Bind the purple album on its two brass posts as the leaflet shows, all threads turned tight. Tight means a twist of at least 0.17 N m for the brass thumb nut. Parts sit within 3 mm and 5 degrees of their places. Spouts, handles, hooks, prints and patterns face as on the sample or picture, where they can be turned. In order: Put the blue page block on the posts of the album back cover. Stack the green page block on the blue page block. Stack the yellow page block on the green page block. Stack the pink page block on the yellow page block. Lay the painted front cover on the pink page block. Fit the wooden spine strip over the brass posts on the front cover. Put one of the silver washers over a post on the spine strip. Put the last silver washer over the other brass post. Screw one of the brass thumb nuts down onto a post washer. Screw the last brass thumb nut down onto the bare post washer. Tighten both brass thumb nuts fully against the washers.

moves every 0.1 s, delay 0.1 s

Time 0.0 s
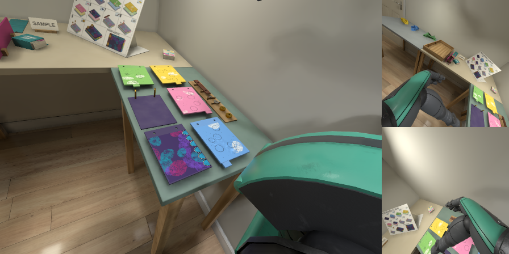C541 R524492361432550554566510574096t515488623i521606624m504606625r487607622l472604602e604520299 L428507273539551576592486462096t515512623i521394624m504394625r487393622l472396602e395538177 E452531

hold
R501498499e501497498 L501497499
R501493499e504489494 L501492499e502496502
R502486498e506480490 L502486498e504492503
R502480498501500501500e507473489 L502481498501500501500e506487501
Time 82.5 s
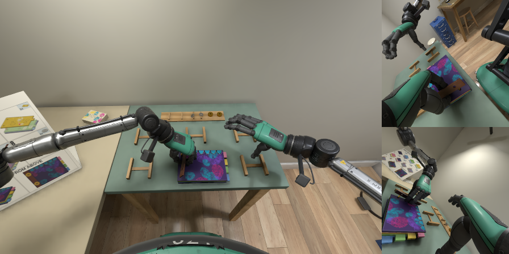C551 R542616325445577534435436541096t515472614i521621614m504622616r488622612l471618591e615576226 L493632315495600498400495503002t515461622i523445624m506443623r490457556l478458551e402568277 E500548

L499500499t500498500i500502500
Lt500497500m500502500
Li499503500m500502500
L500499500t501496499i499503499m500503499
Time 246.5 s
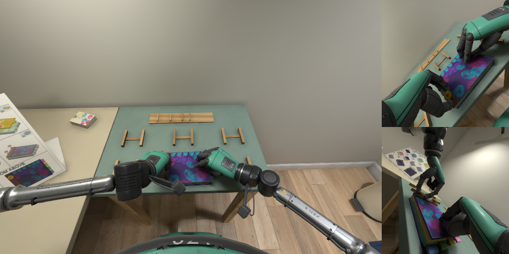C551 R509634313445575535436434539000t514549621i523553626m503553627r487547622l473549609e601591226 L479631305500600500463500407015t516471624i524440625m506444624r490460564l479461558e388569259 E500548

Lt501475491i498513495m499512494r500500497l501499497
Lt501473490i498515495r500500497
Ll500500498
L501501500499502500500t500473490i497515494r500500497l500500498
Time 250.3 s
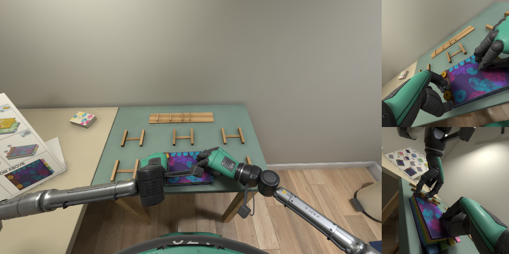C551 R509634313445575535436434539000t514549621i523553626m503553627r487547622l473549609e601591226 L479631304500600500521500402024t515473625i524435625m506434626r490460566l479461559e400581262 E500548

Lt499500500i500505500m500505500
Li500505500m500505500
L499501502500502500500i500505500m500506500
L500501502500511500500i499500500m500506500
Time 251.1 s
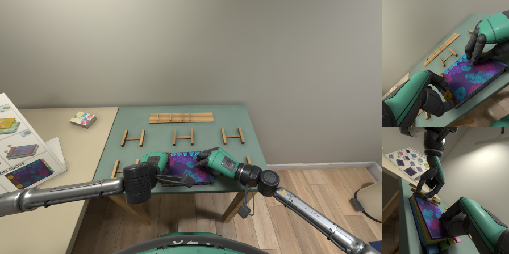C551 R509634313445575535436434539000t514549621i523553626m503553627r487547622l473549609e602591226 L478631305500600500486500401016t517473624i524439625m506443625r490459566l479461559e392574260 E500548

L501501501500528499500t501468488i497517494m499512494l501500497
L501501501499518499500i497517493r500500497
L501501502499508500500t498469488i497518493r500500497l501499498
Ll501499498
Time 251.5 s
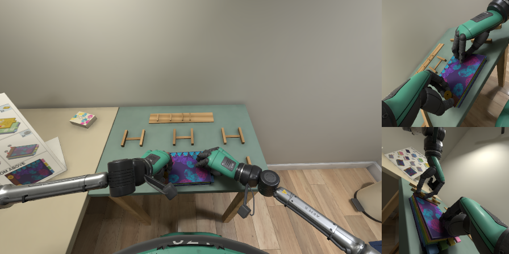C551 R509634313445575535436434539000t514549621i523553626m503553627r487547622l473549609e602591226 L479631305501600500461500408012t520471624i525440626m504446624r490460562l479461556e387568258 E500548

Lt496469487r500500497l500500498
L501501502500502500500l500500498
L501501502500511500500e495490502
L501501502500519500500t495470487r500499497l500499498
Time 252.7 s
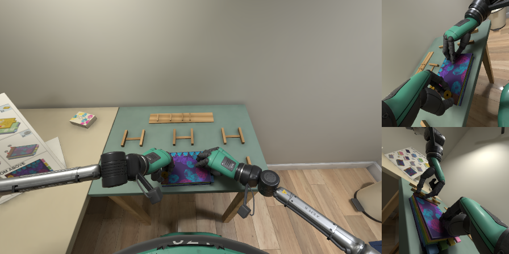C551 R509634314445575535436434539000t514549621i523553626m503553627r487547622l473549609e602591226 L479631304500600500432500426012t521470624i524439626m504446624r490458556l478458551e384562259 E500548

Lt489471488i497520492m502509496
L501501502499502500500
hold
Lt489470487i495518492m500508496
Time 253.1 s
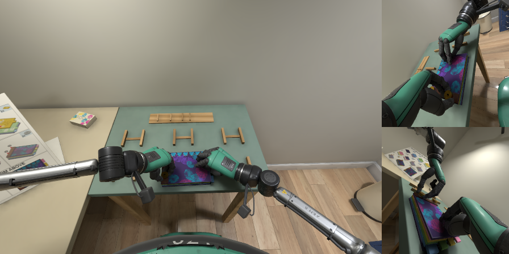C551 R509634313445575535436434539000t514549621i523553626m503553627r487547622l473549609e602591226 L479631305500600500428500430013t520471624i525440626m506445624r490457556l478458551e384561259 E500548

L501501501500503500500
L501502501500512500500
L501501501500520500500t488470487
L501501501500516500500
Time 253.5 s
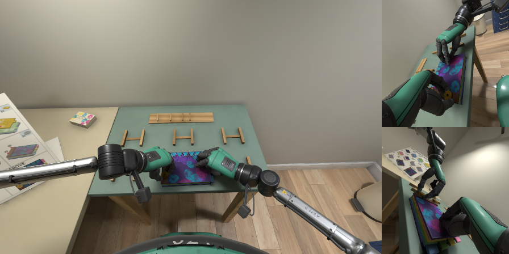C551 R509634313445575535436434539000t514549621i523553626m503553627r487547622l473549609e601591226 L479631304501600500417501444014t514471624i523440626m506443625r490457556l478458551e383559260 E500548

L500501502500508500500
hold
Lt497471488i497518493
Lt498478492i498514495m500509496
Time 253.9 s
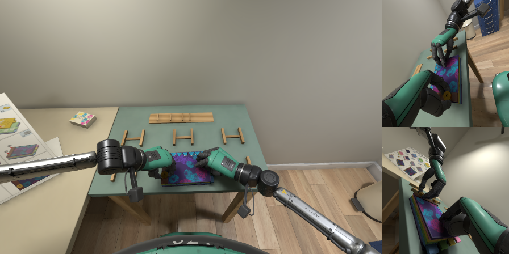C551 R509634314445575535436434539000t514549621i523553626m503553627r487547622l473549609e601591226 L479631304501600500415501447014t511470624i524440625m506442625r490457556l478458551e383558261 E500548

Lt499492498i499505499m500503499
Lt500501500i499499500m500499500
Lt500501500i499498500
Lt499501500i499498500m500498500
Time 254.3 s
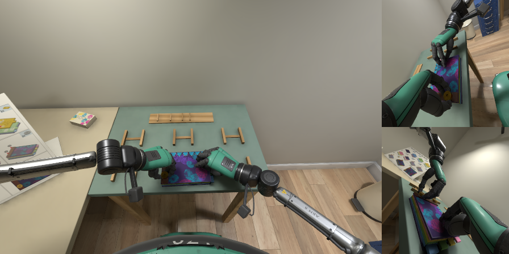C551 R509634313445575535436434539000t514549621i523553626m503553627r487547622l473549609e601591226 L479631305501600501415501447019t512473624i524438626m506441625r490457556l478458551e383558261 E500548

Lt499502499i499499499m500497500
Lt500504499i500495499m500492500r500501501l500501501
Lt502508500i500489499m500484500r500501504
Lt503505501m500484500l501502505
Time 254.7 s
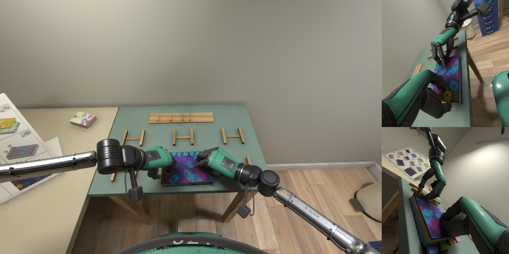C551 R509634313445575535436434539000t514549621i523553626m503553627r487547622l473549609e601591226 L479631305500600500415501447028t512477623i524433625m506434625r490458557l478459552e383558261 E500548

Lt503502501i500495500m501487500r500501507l500501503
Lm501497500l500501503
Lm500503500r500501505l500501504
L500499501m500505500r500500502l501501504
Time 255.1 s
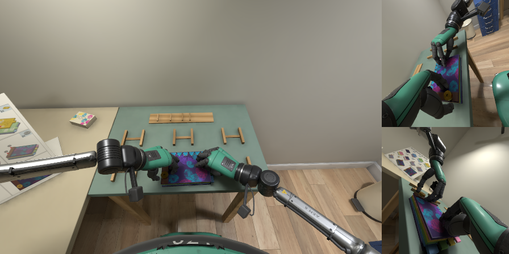C551 R509634313445575535436434539000t514549621i523553626m503553627r487547622l473549609e601591226 L479631305500600500415501447038t515479624i524427625m507424625r490459564l478461556e383558261 E500548

L500498501r500500502
L500496502l501500502
L500490502500498500500l500500501
L500485503500496500500
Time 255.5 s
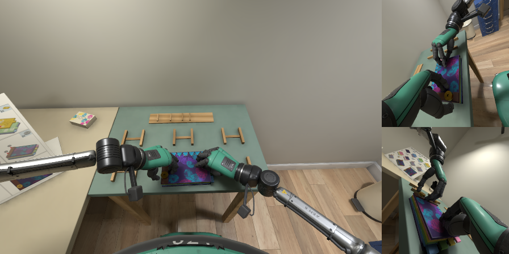C551 R509634313445575535436434539000t514549621i523553626m503553627r487547622l473549609e601591226 L479629305501600500416501446036t515479624i524428625m506427625r490459566l479461559e383558261 E500548

L500488506499490500500
L500495509499485500500
L499499510500482500500
L499500510500481500500
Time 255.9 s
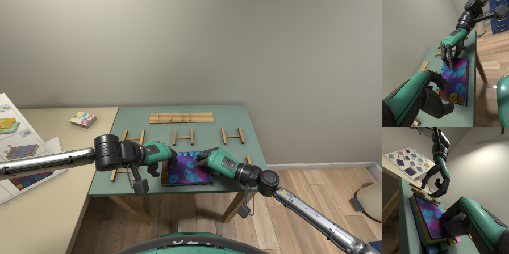C551 R509634313445575535436434539000t514549621i523553626m503553627r487547622l473549609e601591226 L479625307501600500427500432036t515479624i524428625m506428625r490459566l479461560e383559260 E500548

L500500510500481500500e505508504
L500500510500481500500e507508506
L500500510500481500500
L500501510500481500500
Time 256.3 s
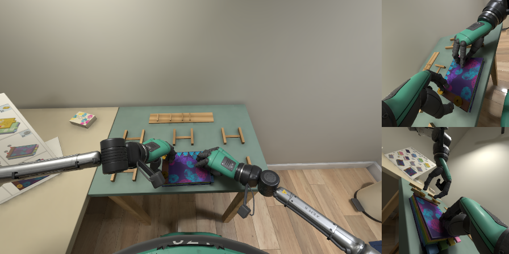C551 R509634313445575535436434539000t514549621i523553626m503553627r487547622l473549609e601591226 L479625311501600500451500413036t515479624i524428625m506428625r490459566l479461560e386562262 E500548

L499501510500481501500
L499500511500481501500
L500501510500481500500
L500501510500482500500
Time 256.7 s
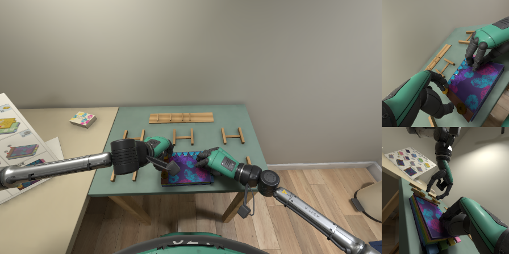C551 R509634313445575535436434539000t514549621i523553626m503553627r487547622l473549609e601591226 L478625315501600500473500404036t515479624i524428625m506428625r490459566l479461560e390567265 E500548

L499501510500482501500
L499501510500481501500
L499500510500481500500e514509510
L500500510500482500500
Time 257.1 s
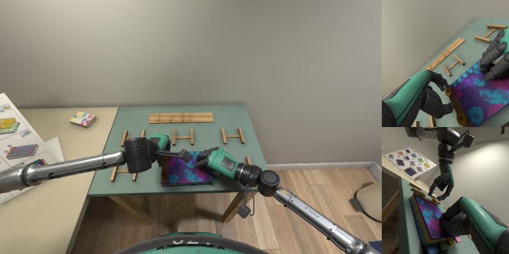C551 R509634313445575535436434539000t514549621i523553626m503553627r487547622l473549609e601591226 L478626318501600500500500400036t515479624i524428625m506428625r490459566l479461560e395572268 E500548

L500504510500483500500
L500508508500484501500
L500512505500490501500
L500514503
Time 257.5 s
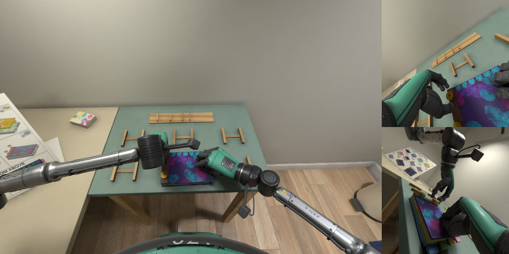C551 R509634313445575535436434539000t514549621i523553626m503553627r487547622l473549609e601591226 L478629321500600500521500402036t515479624i524428625m506428625r490459566l479461560e401576270 E500548

L499510501
L499504501
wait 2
Lt500495500i500504500m500504500
L500501501
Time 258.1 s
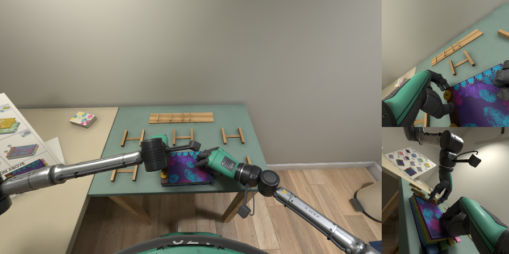C551 R509634313445575535436434539000t514549621i523553626m503553627r487547622l473549609e601591226 L478631321500600500521500402036t515479624i524428625m506428625r490459566l479461560e401577270 E500548

Lt500495500i500504500m500504500
Lt500495500i500504500m500504500
Lt500495500m500504501
L500502502500502500500t500495499i500504500m500504500
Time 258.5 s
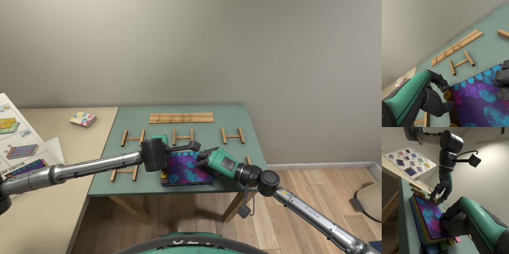C551 R509634313445575535436434539000t514549621i523553626m503553627r487547622l473549609e601591226 L478631321500600500521500402024t515473625i524434625m506434625r490459566l479461560e401577270 E500548

L500502502500511500500t500494500i500504500m500505500
L500502502500522500500i500504501m500506500
L500502502500528500500t500501500i500504500m500502500e480481495
L500502502500529500500i500505500m500499500
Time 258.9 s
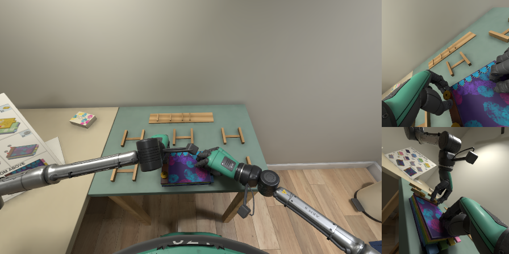C551 R509634314445575535436434539000t514549621i523553626m503553627r487547622l473549609e601591226 L478630321500600500501500400019t516471625i524437626m506438626r490459566l479461560e396572268 E500548

L500502502500529500500t498496499i500502499m500502499
L500502501500528500500t499483496i499506498m499508497r500500498l500499499
L499502501500518500500t501471491i498511496m499513495r500500497l501500497
L499502502500508499500t501465486i498514495m499516493l501499497
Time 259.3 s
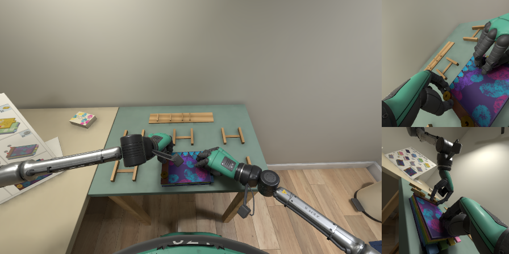C551 R509634313445575535436434539000t514549621i523553626m503553627r487547622l473549609e601591226 L478630321500600501463501407017t518471625i524439625m506438625r490459565l478461559e391567267 E500548

Lt500467486r500500497
Li497514495r500500497l501500498
L500502503500502500500m500515493l500500498
L499502503500511500500r500500497l500500498
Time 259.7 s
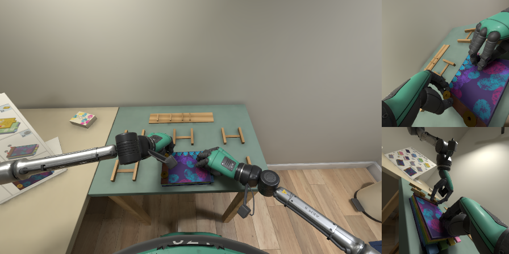C551 R509634314445575536436434539000t514549621i523553626m503553627r487547622l473549609e601591226 L478631321501600500459501409014t518469625i524440625m505439625r490460561l479461555e390566266 E500548

L499502503500519500500
L499502503500516500500r500500497l500499498
Lt497469487i498515494l500499498
hold
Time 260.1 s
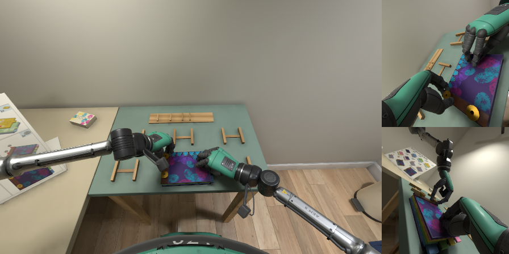C551 R509634314445575536436434539000t514549621i523553626m503553627r487547622l473549609e601591226 L478631322501600500443501418014t521468625i523439625m505440625r490460558l479460553e389563266 E500548

Lt494469486r500499498l500499498
L500502502500502500500
L500502502500511501500
L499502503500520501500t493469486r499499499
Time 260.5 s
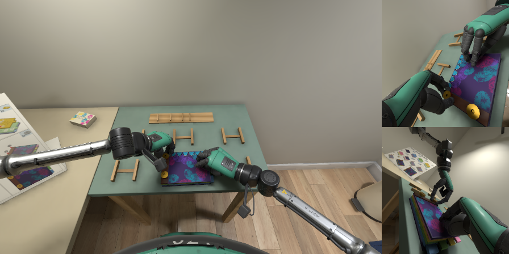C551 R509634314445575536436434539000t514549621i523553626m503553627r487547622l473549609e601591226 L478631322500600500439501421013t521468624i524440625m505440625r491459557l478459551e388562266 E500548

L499502503500516500500
hold
L499501503500502500500
Lt492469487i497514495r500499499
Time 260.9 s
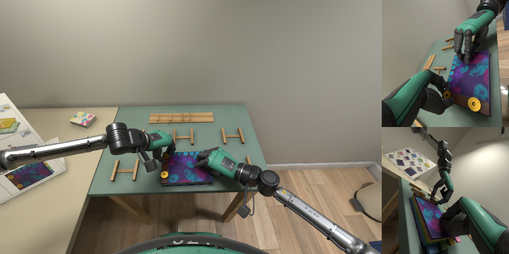C551 R509634314445575536436434539000t514549621i523553626m503553627r487547622l473549609e601591226 L478631322501600500428501430013t520468624i524440625m505440625r490458556l478459551e388560267 E500548

hold
L499502503500502500500
L499502503500511500500
L499502504500520500500
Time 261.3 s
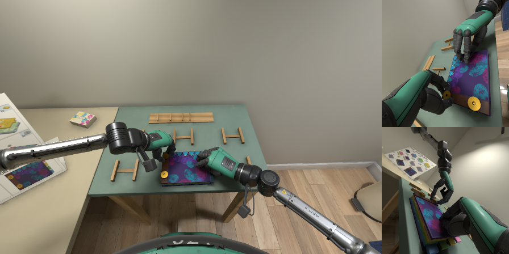C551 R509634314445575536436434539000t514550621i523553626m503553627r487547622l473549609e601591226 L478631322501600500422501438014t519468625i524440625m505440625r490457556l478459551e388559268 E500548

L499502504500516500500t492469486
L499502504500507500500
hold
hold
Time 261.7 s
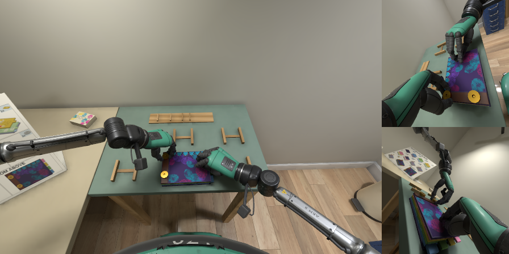C551 R509634314445575536436434539000t514550621i523553626m503553627r487547622l473549609e601591226 L478631322501600500416501446014t516469624i524440625m505440625r490457556l478459551e388558269 E500548

L499501504t498477491i498511496m500511495
L499500504t499492498i499504499m500504499
Lt501500500i500499500m500499500
L499501504500498500500t500501500i500498500
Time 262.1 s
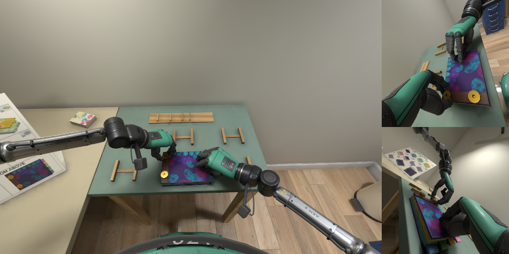C551 R509634313445575535436434539000t514550621i523553626m503553627r487547622l473549609e601591226 L478630322501600500416501446017t517471625i525439626m505439625r490457556l478459551e388557269 E500548

L499501502499483501500t500501500i500498500m500498500e500513492
L499501501499466501500t499501500i499498500m500497500e503527485
L499501501500453500500t499504499i499495499m500494500r500501501l500501501
L498501502501447500500t499507499i499492499m500490500r500503503l501502503
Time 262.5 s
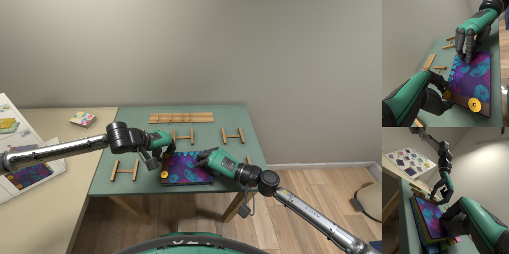C551 R509634313445575535436434539000t514549621i523553626m503553627r487547622l473549609e602591226 L478631322501600499451500413024t516474625i524434625m505435625r490458556l478459551e389566264 E500548

L500500501501443500500t499505499m501490500r500502506l501502505
L501500501501442501500i499497500m501492500r500501504e535536509
L501500500501454501500m501498500r500500503
L501500500500476501500t500499500m500502500r500499504l500500502
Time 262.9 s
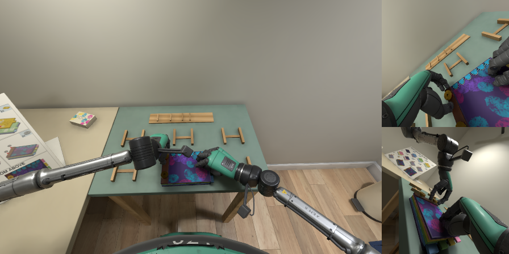C551 R509634313445575535436434539000t514549621i523553626m503553627r487547622l473549609e601591226 L477631322501600501515500401035t515478624i524429625m506426625r490460561l479461556e400579266 E500548

L500501500m500504500
Lr500499503l500500502
Lr500500502l500500502
L501501501500500500500t500497500i500503500m500504500r500501502l500500502
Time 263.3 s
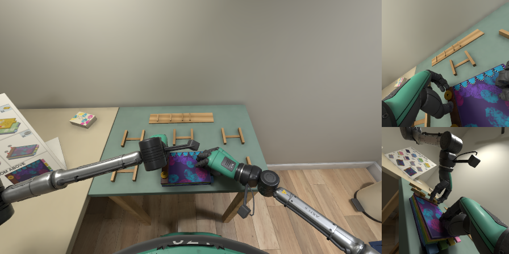C551 R509634313445575535436434539000t514550621i523553626m503553627r487547622l473549609e601591226 L477631322501600500521500402032t515477624i523430625m506430625r490459565l478461558e402580266 E500548

Lm500504500
L501501501t500497500i500503500m500504500
Lt500497500i500503500m500504500
Li500503500m500504500
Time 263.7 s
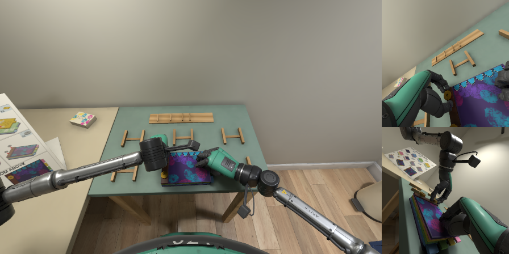C551 R509634313445575535436434539000t514550621i523553626m503553627r487547622l473549609e601591226 L478631322501600500521500402025t515474624i523433625m506435625r490460566l478461559e402580267 E500548

Lt500497500i500503500m500504500
L500501502500506500500t500497500i500503500m500504500
L500501502500517500500t500501500i500503500m500504500
L500501502500526500500i500503500m500504500
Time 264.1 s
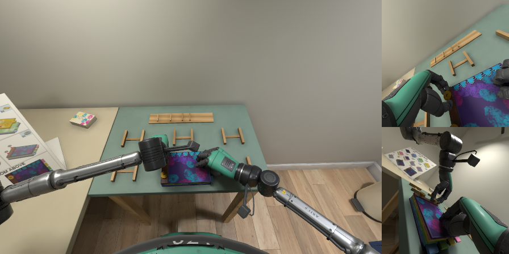C551 R509634313445575535436434539000t514550621i523553626m503553627r487547622l473549609e601591226 L478631322501600500511500401020t515473624i523437625m506439625r490460566l478461559e400579266 E500548

L500501502500529500500i500503500m500499500
L500501501500529500500i500504500
L501501501500529500500t500494499i500502499m500503499r500500499
L501501501499523499500t501482495i499507497m499510496r500500497l501500498
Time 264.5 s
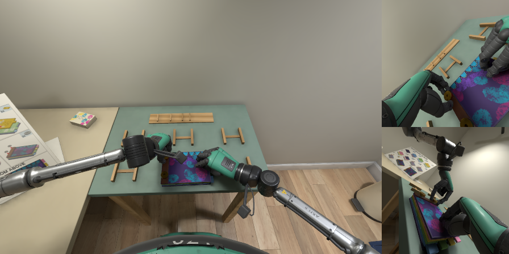C551 R509634313445575535436434539000t514550621i523553626m503553627r487547622l473549609e601591226 L478631322500600501470501405020t516474624i524439625m506439625r490460566l478461559e393572264 E500548

L500501501499512499500t502471490i498512495m499515494
Lt501473491m499513494r500500497l501499497e497495502
Lt500480494i499508498m500510496r500500497
Lt500478492i498510497m500511495r500500497l501500498
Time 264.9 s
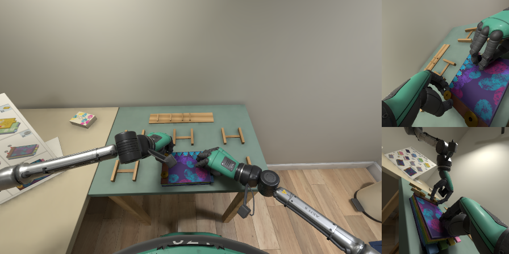C551 R509634313445575535436434539000t514550621i523553626m503553627r487547622l473549609e602591226 L478631322501600500460500408016t517471624i524439625m505441625r490460563l479460556e391569264 E500548

Lt500475491i498511496m500512494r500500497l500500498
L500501501500506500500t500472489i498513495m500514493r500500497l500500498
L500501501500517500500l500500498
L500501502500519500500i498512495r500499497l500499498
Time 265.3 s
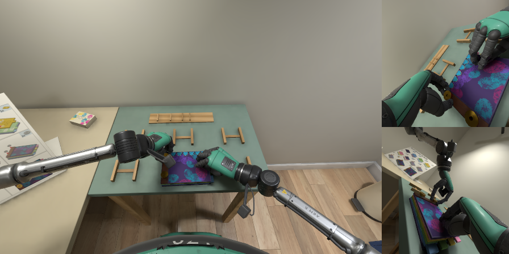C551 R509634313445575535436434539000t514550621i523553626m503553627r487547622l473549609e602591226 L478631322501600500451500413015t518471624i524440625m507441625r490460559l479460554e390567264 E500548

L500501501500511500500t498472489l500499498
L500501501
hold
Lt496472489r499499499l500499499
L500501501500506500500
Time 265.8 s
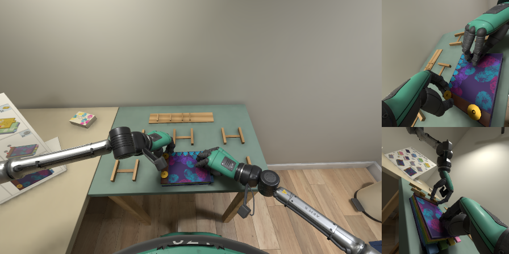C551 R509634313445575535436434539000t514550621i523553626m503553627r487547622l473549609e601591226 L478631322500600500443501418015t519471624i524440624m507441625r490459557l478459552e389566264 E500548

L499501501499517500500
L499501502499519500500t495472489i498512496r500498499
L499501502500512500500
hold
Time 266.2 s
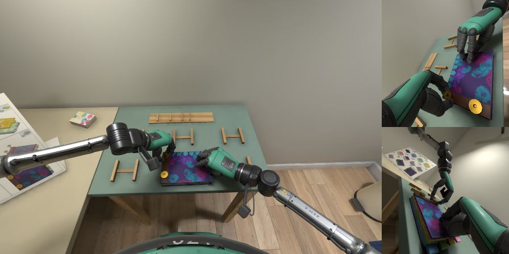C551 R509634313445575535436434539000t514550621i523553626m503553627r487547622l473549609e601591226 L478631322500600500428500430015t516470624i524439625m507442625r490457556l478458551e388563265 E500548

hold
Lt504475490i498514495
Lt502487496i499507498m499506497
Lt501500500i499500500m500500501
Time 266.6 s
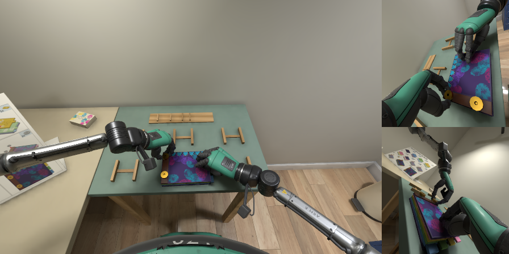C551 R509634313445575535436434539000t514550621i523553626m503553627r487547622l473549609e602591226 L478631322500600500428501431013t511469623i524439625m507442624r490457556l478458551e388563265 E500548

L500500500t500501500i499499500m500499500
Lt500501500i500498500m500498500
L500501500499489500500t500501500i500498500m500498499
L500501500499471500500t500502500i500497500m500498500
L500500500500456500500t502507500i500493500m500490500r500502504l501502502
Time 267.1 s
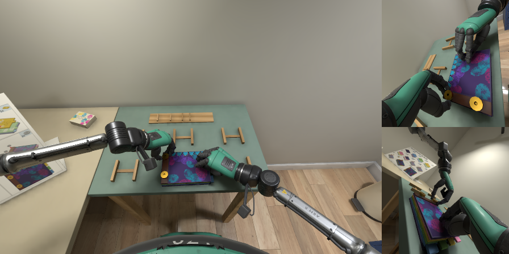C551 R509634313445575535436434539000t514550621i523553626m503553627r487547622l473549609e602591226 L478631322500600500435500424019t511471623i524436625m507439625r490457556l478458551e389565264 E500548

L500500501501448500500t503506501i500494500m499489500r500501504l500501503e520529502
L499500501501446501500t503503501i500497500m499489500r500502507l501502506
L500500502500446501500t502500501m499494501
L500500501500456500500m500500501r500500504l500500503
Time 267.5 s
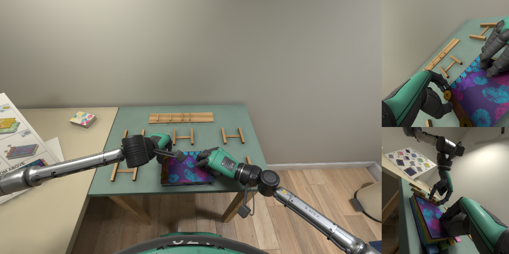C551 R509634313445575535436434539000t514550621i523553626m503553627r487547622l473549609e601591226 L477631322501600500500500400033t514477624i524430625m507428625r490459561l479460556e399578266 E500548

L500500500500476501500t501500500m500503500r500500502l500500502
L500500501500492501500t501500500r500500502l500500502
Lm500502500l501501502
hold
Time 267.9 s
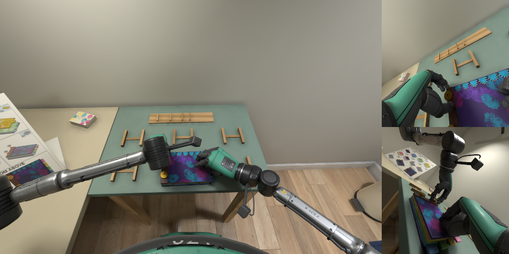C551 R509634313445575535436434539000t514550621i523553626m503553627r487547622l473549609e601591226 L477630322501600500531500405031t515476624i524431625m506429625r490459565l478460559e405582267 E500548

Lt500495500i500504500m500504500r500501501
L500501501m500505500
L501501500t500495500i500504500m500505500
Lt500501500i500504500m500505500
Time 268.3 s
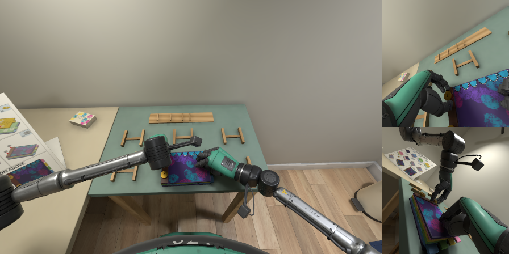C551 R509634313445575535436434539000t514550621i523553626m503553627r487547622l473549609e601591226 L478631322501600500531500405023t515472625i524435625m506435625r490460566l479461559e405582267 E500548

L500501501t500501500i500504500m500505500
Li500504500m500505500
Li500505500m500505500
Lt501495499i499502499m500502499
Lt502482495i498507497m499507496r500499498l500500498
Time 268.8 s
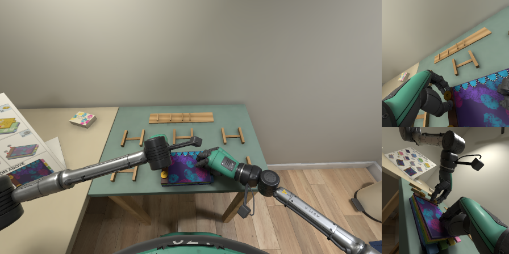C551 R509634313445575535436434539000t514550621i523553626m503553627r487547622l473549609e602591226 L477631322501600500531500405019t515473624i524438625m507439626r490460566l479461559e405582267 E500548

Lt503471490i498512495m499512493r500500497l500500497
L500501501500505500500t503469488i498515495m499514493l501500497e495494501
L500501502500516500500t503470488i498516494m499514494r500500497l501499497
L500501502500526500500i497516494r500500497
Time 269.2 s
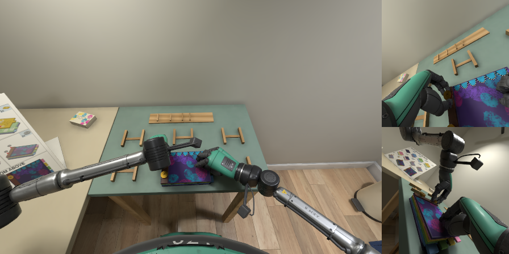C551 R509634314445575535436434539000t514550621i523553626m503553627r487547622l473549609e601591226 L477631322500600500522500402015t517470624i524439625m505442624r490460563l479461556e402580267 E500548

L501501502500530500500t501470488l500500498
L501501503500530500500t499470488r500500497l500500498
L501501502500530500500t496470488m501510495l500500498
L502501502500530499500
